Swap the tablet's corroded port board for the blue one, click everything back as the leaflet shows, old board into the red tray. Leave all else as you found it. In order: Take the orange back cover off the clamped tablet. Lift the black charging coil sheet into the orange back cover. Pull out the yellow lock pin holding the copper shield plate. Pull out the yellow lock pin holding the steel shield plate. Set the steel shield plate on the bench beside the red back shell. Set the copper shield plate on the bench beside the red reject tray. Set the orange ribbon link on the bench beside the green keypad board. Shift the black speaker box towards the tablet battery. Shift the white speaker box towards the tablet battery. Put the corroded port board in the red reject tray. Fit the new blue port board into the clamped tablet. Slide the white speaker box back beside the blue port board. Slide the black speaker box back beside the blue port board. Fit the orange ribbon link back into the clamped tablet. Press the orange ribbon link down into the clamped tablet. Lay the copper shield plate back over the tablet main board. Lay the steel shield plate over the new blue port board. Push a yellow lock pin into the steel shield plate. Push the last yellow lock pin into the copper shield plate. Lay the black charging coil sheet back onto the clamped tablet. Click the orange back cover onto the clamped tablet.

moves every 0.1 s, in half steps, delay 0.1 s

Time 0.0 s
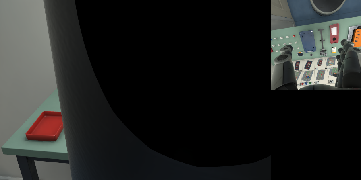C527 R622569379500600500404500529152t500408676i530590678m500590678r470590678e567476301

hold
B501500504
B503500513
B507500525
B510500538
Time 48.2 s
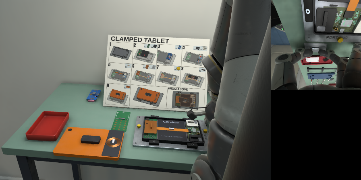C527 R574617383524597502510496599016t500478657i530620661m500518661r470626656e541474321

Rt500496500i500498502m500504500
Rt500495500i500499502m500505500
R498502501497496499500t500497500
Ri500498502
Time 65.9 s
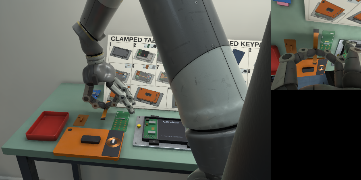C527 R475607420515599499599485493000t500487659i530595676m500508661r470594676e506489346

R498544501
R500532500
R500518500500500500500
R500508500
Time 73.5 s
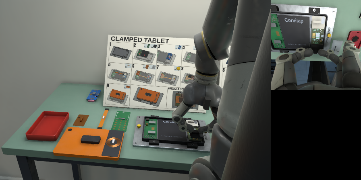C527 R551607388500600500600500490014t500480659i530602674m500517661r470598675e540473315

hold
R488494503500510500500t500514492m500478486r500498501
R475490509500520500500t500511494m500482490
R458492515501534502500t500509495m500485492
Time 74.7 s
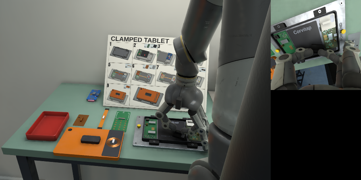C527 R539611393500600500590500457014t500479658i530602674m500516661r470594677e536474322

hold
Rt500504498i500505497m500494497
Rt500501499i500502499m500498499
Rt500499500i500501500m500501500
Rt500497500m500502500
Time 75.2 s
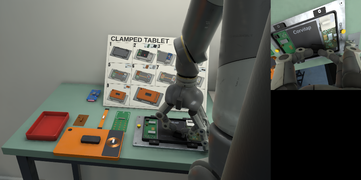C527 R539612393500600500590500457014t500479658i530603674m500516661r470594677e536474322

Rt500496500m500504500
Rt500495500i500498501m500505500
Rt500497500i500511493m500505500r500515492
Rt500499500i500517489r500519489
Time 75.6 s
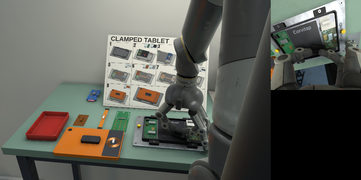C527 R539612393500600500590500457020t500476658i530602674m500520661r470594677e536474322

Rr500519489
Ri500511491r500516489
Ri500509492m500500499r500512490
Ri500509492r500508493
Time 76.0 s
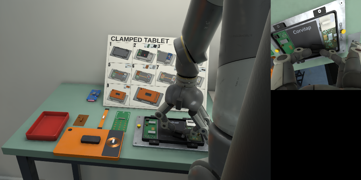C527 R539612393500600500590500457025t500475658i530616664m500523661r470616665e536474322

R500496500i500508493r500505495
R500484500i500503497
R503474503i500505496r500502499
R517474519500488500500
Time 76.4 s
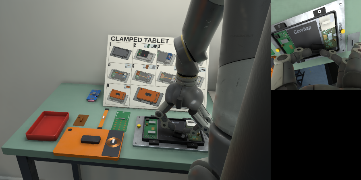C527 R539610393500600500590500457024t500475658i530621660m500523660r470623658e537474320

R533482540500476500500
R550492563500464500500
R562500573500458500500
R550514557500466500500
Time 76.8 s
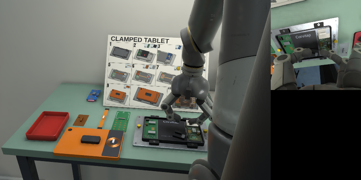C527 R546606401500600500596500473024t500475658i530623659m500523660r470625657e537475325

R528526533500480500500
R510526513502492499500
R502522504
R500512500
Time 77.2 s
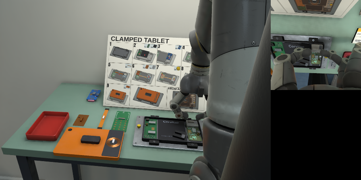C527 R554610410500600499600500491024t500475658i530623658m500523660r470625657e537478336

hold
hold
hold
hold
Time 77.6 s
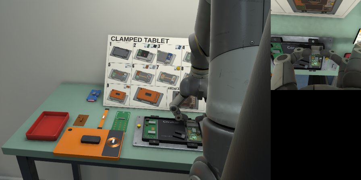C527 R554612410500600500600500490024t500475658i530623658m500523660r470625657e537478336

Rt500505500i500501498m500495500
hold
Rt500505500
Rt500504500m500495500
Rt500500499m500495500
